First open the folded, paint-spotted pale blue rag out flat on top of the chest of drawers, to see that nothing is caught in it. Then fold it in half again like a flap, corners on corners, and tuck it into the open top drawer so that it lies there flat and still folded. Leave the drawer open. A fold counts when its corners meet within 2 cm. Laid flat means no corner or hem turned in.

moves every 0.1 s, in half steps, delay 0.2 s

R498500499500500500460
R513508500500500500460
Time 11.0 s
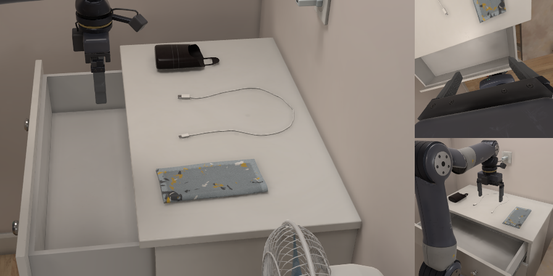C537 R446687544499600500513500401110e365621523

R533522503500500500460
R555540504500498500460
R569554505500498500460
R578560506501498498460
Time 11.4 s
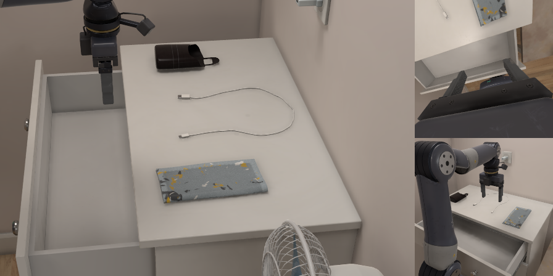C537 R453692545499600500514500401079e372622525

R580560507501498498466
R578558506
R578558506498498499500
R578558506500496497500
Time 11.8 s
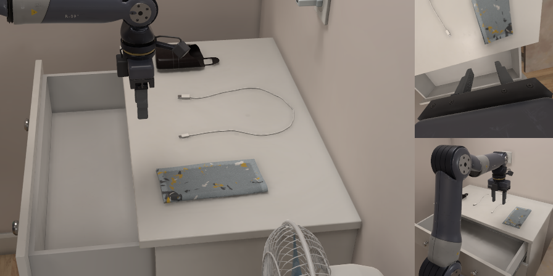C537 R470706547499600500515501401043e390628528

R578558506
R579558505501498498500
R579560505
R566560505500498500500
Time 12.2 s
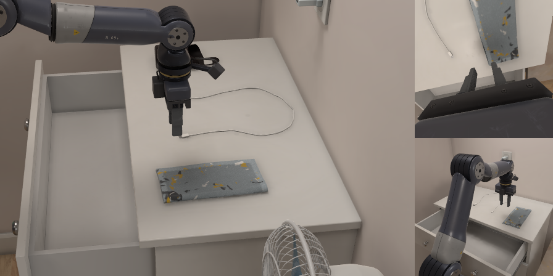C537 R488719548500600500517500401036e407639531

R548560503
R526552502500498497500
R507538500
R498522499
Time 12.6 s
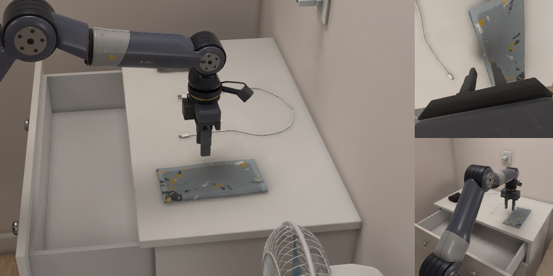C537 R499732549499600500518500402036e419650533

R498508499
hold
hold
hold
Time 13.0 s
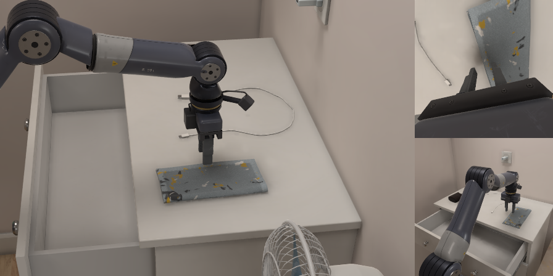C537 R499735549500600500518500402036e420651533

hold
R497496498
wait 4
R501500496500502500500
R503502492500504500500
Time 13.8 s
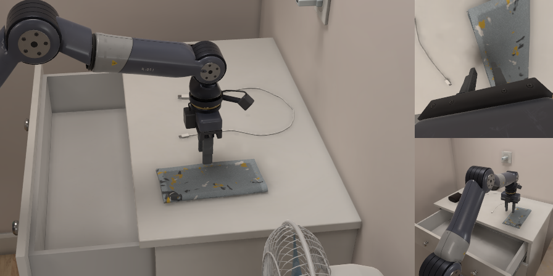C537 R499735549500600500518500402036e419651533

R503506492500504500500
R501508496
R500508497
R498508499
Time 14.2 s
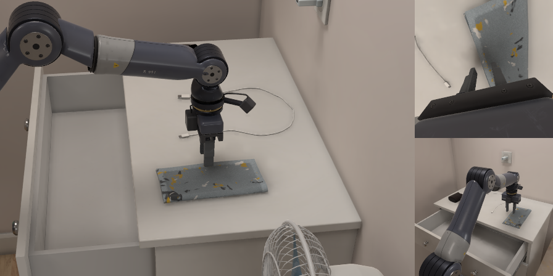C537 R500736548500600500516500401036e420652533

R498510499
R498510499
R498510499
R498510499
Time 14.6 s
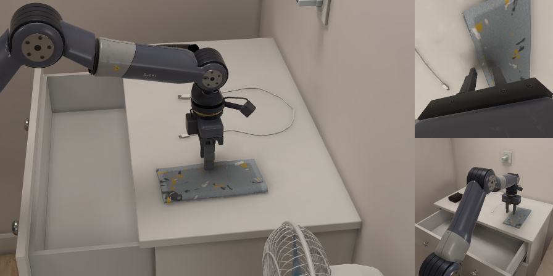C537 R500739548500600500516500401036e421652533

R498510499
R498510499
R498498499
hold
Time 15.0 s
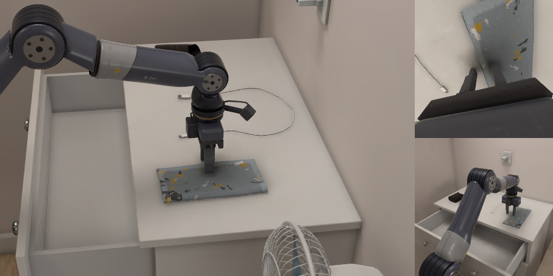C537 R500740548500600500516500401036e422653533

hold
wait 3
R497500500
R496500512
R495500524500500500464
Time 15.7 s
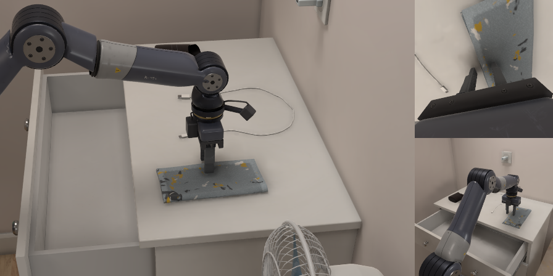C537 R500740548500600500516500401036e421653533

R494500518
hold
hold
hold
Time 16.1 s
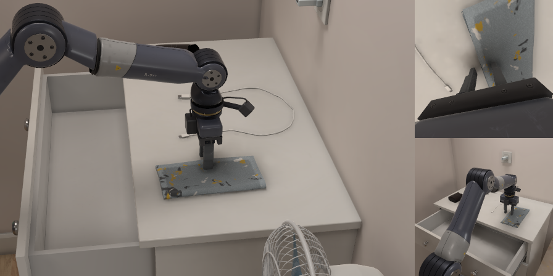C537 R500740551500600499516499401036e421653535

hold
hold
hold
hold
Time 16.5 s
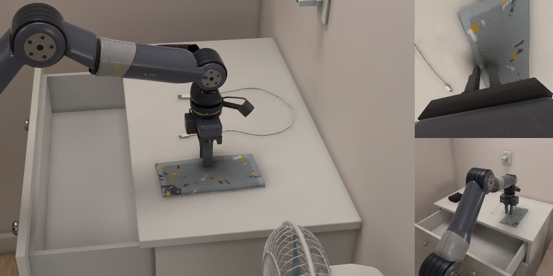C537 R500740551500600499516499401012e421653535

hold
R498498499503500500500
R500492497512500501500
R499486494523500502500
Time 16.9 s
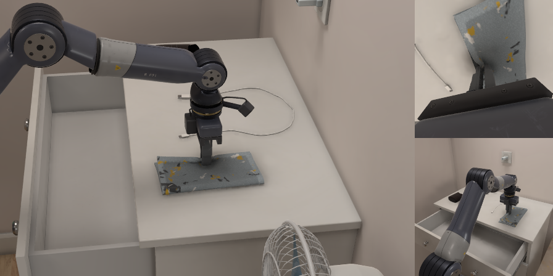C537 R500740551500600500516500401007e421653534

R500484493529500505500
R500482493529500505500
R498488496520500503500
hold
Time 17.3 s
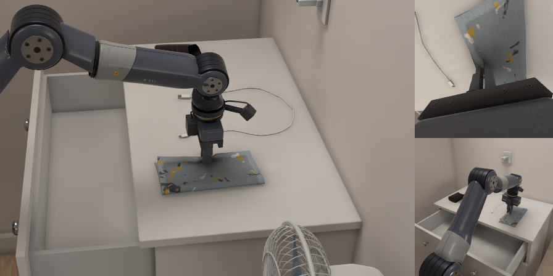C537 R500738551498599516516516403007e422652529

hold
hold
hold
R498506503488500499500
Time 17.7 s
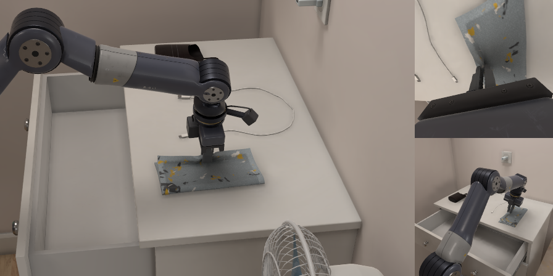C537 R500737550497597522516523404007e422652528

R497514508477500498500
R496516515475500496500
R495512516481500496500
R494506521490500497500
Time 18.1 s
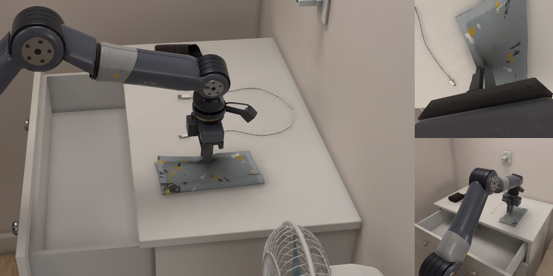C537 R500739552498600510516510402007e422653532

R493500522
R495500514
R496500505
hold
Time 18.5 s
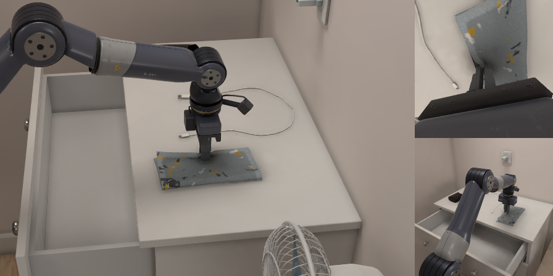C537 R499740556499600505516505401007e421653535

hold
R500494497509500502500
R499488494519498504500
R498484489528498506500
R500484487534500505500
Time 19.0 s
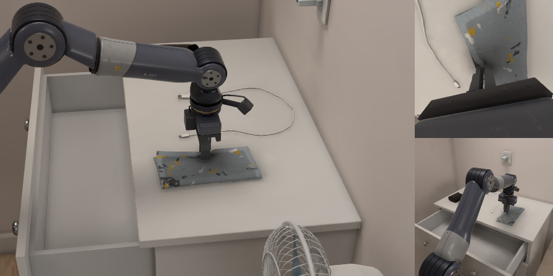C537 R499739556498599511516512402007e421653534

R500486483535500504500
R500490480534500505500
R502490474535500507500
R505490464535500507500
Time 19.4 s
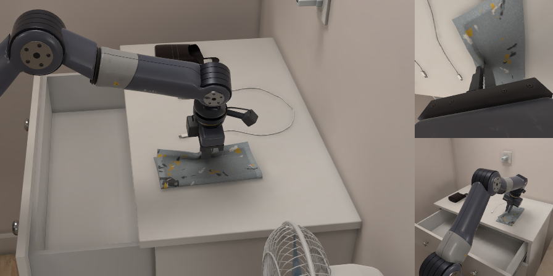C537 R499736553494593536515536408007e423653525

R506490449528500503500
R507492438518500503500
R509492429
R511498423497500500500
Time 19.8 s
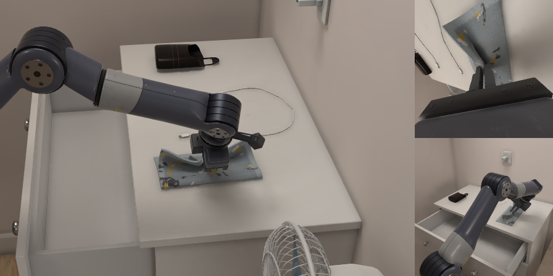C537 R501734542491584554514555417007e426658515

R512500421491500498500
R511504423490500497500
R511506423491500498500
R512508424491500498500
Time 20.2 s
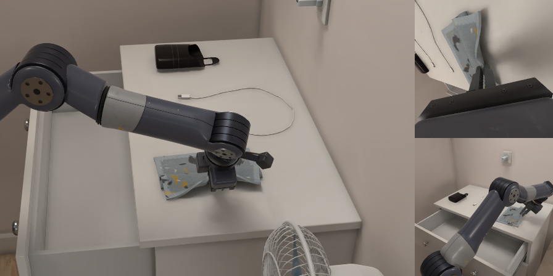C537 R504735526491586551514551415007e428661508

R509510439493500500500
R505508456496500499500
R501504478
R499500494498500499517
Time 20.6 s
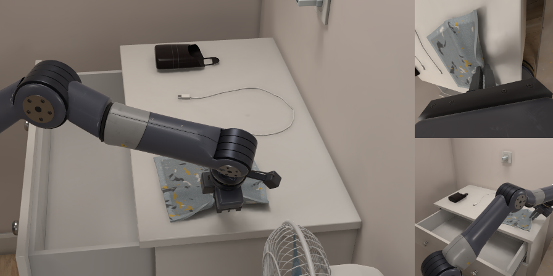C537 R506737512492588547514547413007e430666503

hold
R497498500
hold
R500494497
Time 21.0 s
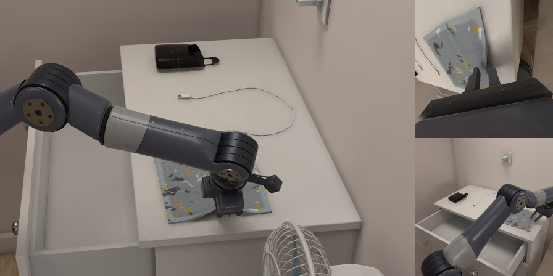C537 R506737511492588546515547413024e430666502

R502476484
R502458474497500500510
R498456483487500498500
R497462500476500495500
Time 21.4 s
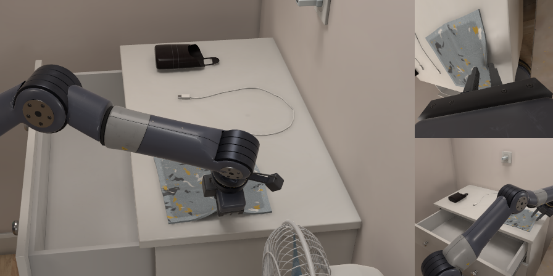C537 R507733508492589545514546412026e430667501

R496464512469500494500
R496464512466500495500
R497464510465502493500
R497466510466502495500
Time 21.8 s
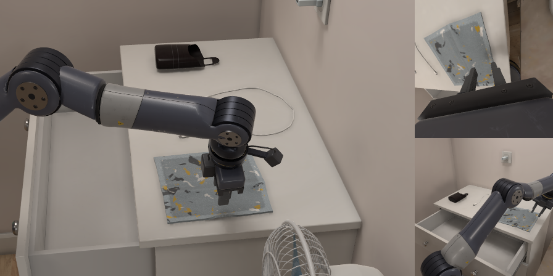C537 R507725510495597526516526405034e426658508

R496470509472500497500
R498478506480500497500
R498488503490500497500
R497496500
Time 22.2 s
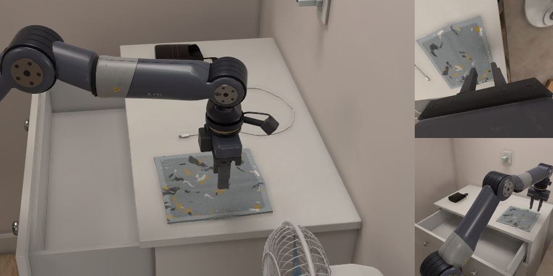C537 R506719511499600505516505401034e423653515

hold
R498498499500500500500
R497500498
R498514496
R499528492
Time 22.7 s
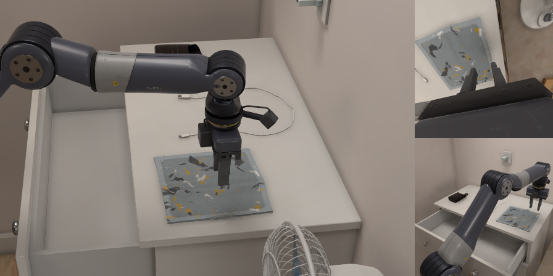C537 R506719512499600503516503401034e422653515

R501544488
R501552486
R502554484
R502552484
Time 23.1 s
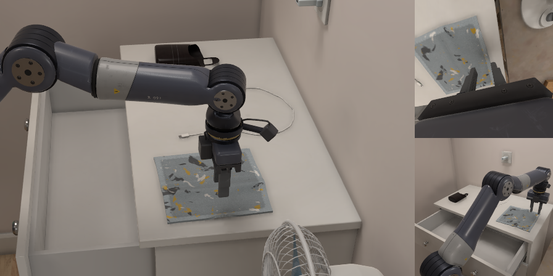C537 R507728509499600503516503401034e424655514

R500544487
R499530492
R498514496
R498504499
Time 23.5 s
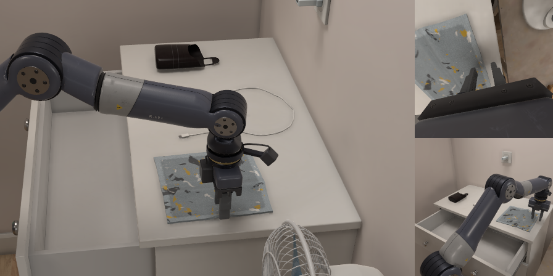C537 R507737507499600503516503401034e426657513

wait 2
R498500499
R497502498
R496506499
R497508500
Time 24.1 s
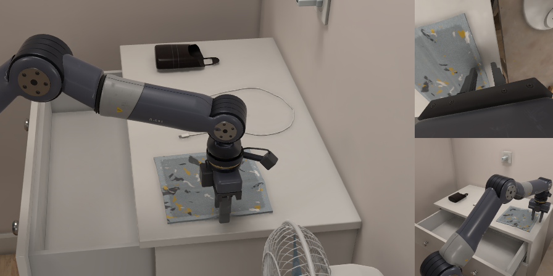C537 R507738506499600503516503401034e426658512

R497510500
R498510499
R498508499
R498508499
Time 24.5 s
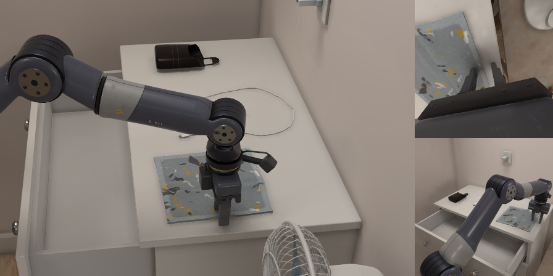C537 R507741506499600503516503401034e426658512

R498498499
hold
hold
hold
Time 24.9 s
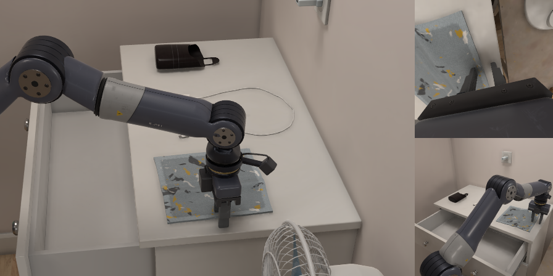C537 R507741506499600504516504401034e426658512

hold
hold
R497500500500500500466
hold
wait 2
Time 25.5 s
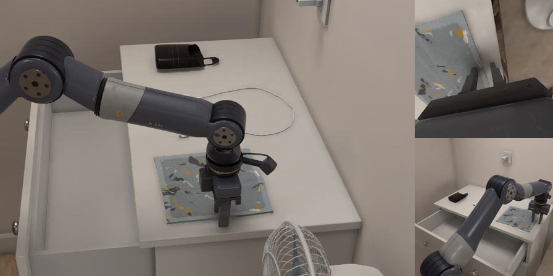C537 R507741506499600504516504401022e426658512

hold
R498500499
R498500499498500499500
R499494502487500498500
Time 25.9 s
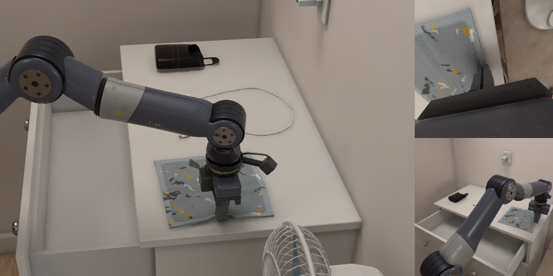C537 R507741506499600504516504401003e426658512

R498488503472500497500
R498484506466500495500
R498480506468500493500
R498484503479500494500
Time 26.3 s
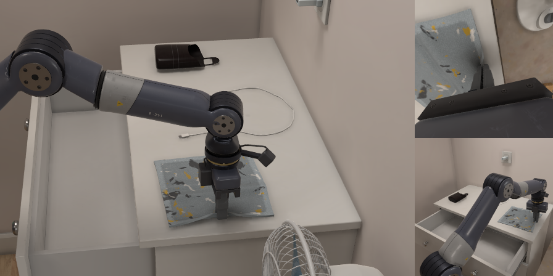C537 R507739507501599487516487402003e425656517

R497494500491500498500
hold
hold
hold
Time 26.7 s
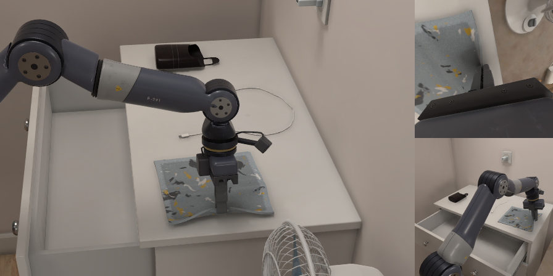C537 R507738507503597477516477404003e424654520

R498496506490500497500
R496494512478502496500
R494490518469502494500
R494490521465500493500
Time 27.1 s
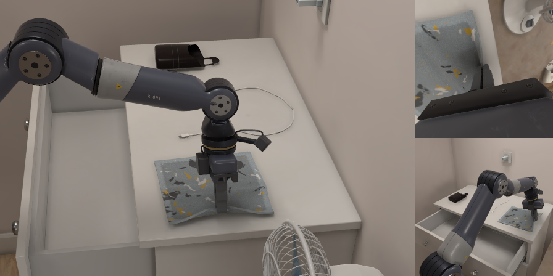C537 R507737509505595470515470406003e423654523

R493488535463500492500
R490488550466500495500
R488490566
R486494575497500500500
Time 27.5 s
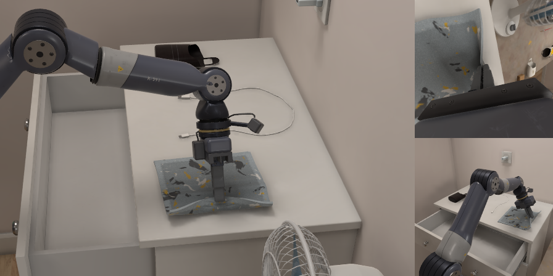C537 R506735517509584447513446417002e423654533

R485498576504500501500
R484502578507500500500
R485502579507500500500
R487502578506500502500
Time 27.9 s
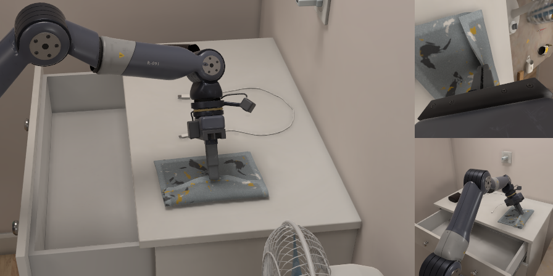C537 R503735533509584447513446417002e421655541

R487502563506500502500
R491500548
R492500527503500500500
hold
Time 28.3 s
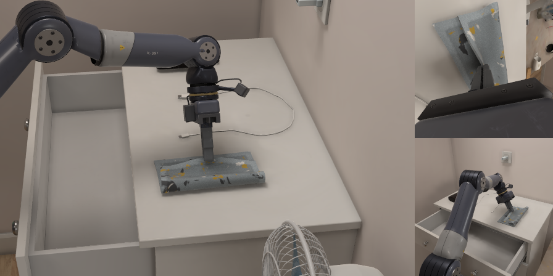C537 R500735548508586450514449415002e421657547

hold
hold
hold
R496502509503500500500
R490504523504500501500
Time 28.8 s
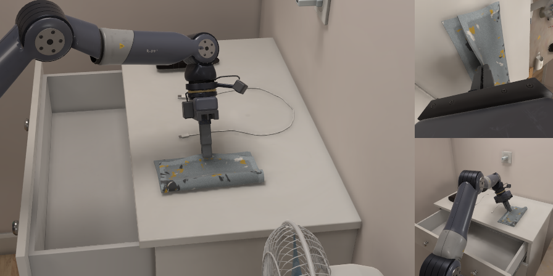C537 R500735549508587451514450414002e421657548

R487506528504500501500
R488506523504500501500
R493504512
R496500505502500501521
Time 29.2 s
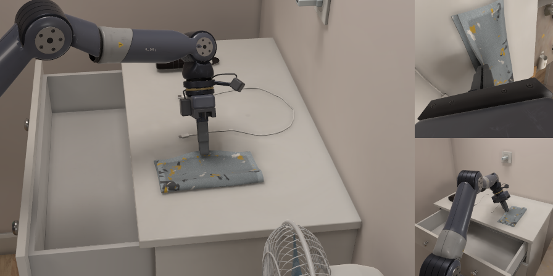C537 R498737554507588453514453413002e420657549

hold
hold
hold
R497494500
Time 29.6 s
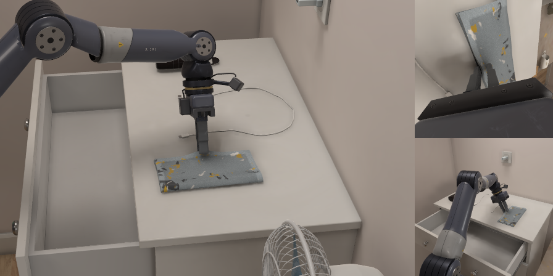C537 R498737555507588454514453413023e420658550

R496476512
R493458522502496501513
R484462505508480509500
R477476478515460516500
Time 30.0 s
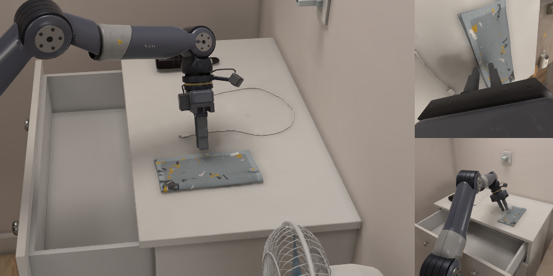C537 R497732558507589454515454413029e419657551

R473484462520448523500
R472486464522444524500
R471490465519444522500
R469494469515440516500
